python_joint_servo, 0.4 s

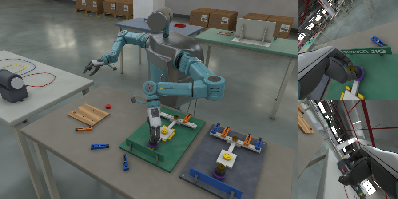R joints 74 81 -87 134 -17 -45 80, 536 -292 107, 70 -8 -71, 68 37 63, 29, tips 15 17 124, 15 77 125, 6 44 74. L joints 112 80 -107 121 57 -102 117, 431 473 76, 0 -1 -100, -20 -98 1, 20, tips 16 -29 124, 24 -63 125, 6 -64 125. Torso joints 242. Base. Camera 834 1166 748, -41 -76 -51, -88 47 2
right.servo_j([1.290, 1.410, -1.511, 2.332, -0.302, -0.781, 1.390])
right.gripper.move(0.029)
right.move_thumb(0.015, 0.017, 0.124)
right.move_index(0.015, 0.077, 0.125)
right.move_middle(0.006, 0.044, 0.074)
left.servo_j([1.958, 1.393, -1.861, 2.103, 0.992, -1.782, 2.042])
left.gripper.move(0.020)
left.move_thumb(0.016, -0.029, 0.124)
left.move_index(0.024, -0.063, 0.125)
left.move_middle(0.006, -0.064, 0.125)
torso.move(0.242)
base.move(0.000, 0.000, 0.000)

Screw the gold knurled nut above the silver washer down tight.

right.servo_j([1.294, 1.411, -1.510, 2.335, -0.296, -0.782, 1.386])
right.move_index(0.015, 0.077, 0.126)
right.move_middle(0.006, 0.044, 0.073)
left.servo_j([1.943, 1.717, -1.808, 2.197, 0.961, -1.198, 1.083])
left.gripper.move(0.005)
left.move_thumb(0.016, -0.042, 0.120)
left.move_index(0.023, -0.056, 0.123)
left.move_middle(0.006, -0.059, 0.123)
torso.move(0.241)
